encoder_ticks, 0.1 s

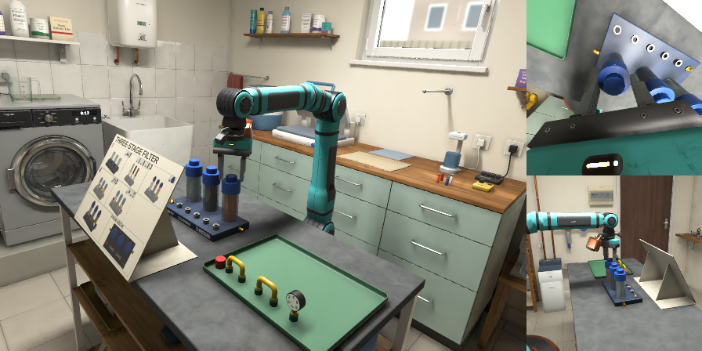R joints -43 -1 92 0 88 146, 492 404 1038, 0 0 -100, 97 -23 0, 54. Base. Camera 528 1410 1378, -13 -94 -31, -99 11 7
1557,2041,3098,2049,3052,3713,54,0,0,2048

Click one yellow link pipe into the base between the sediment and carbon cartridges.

1557,2042,3087,2049,3063,3714,54,0,0,2048
